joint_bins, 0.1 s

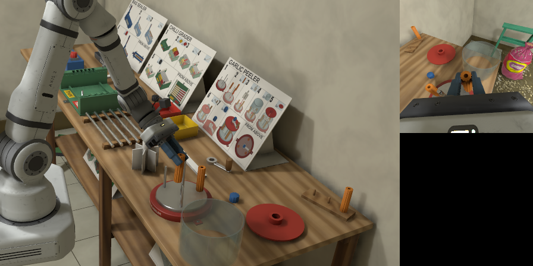R joints -27 16 137 -81 55 -38, 479 14 197, 49 -65 -58, -76 -64 8, 22. Torso joints 498. Camera 57 -1136 933, 34 82 -47, 94 -33 9

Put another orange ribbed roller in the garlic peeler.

129 131 125 128 128 126 3 128
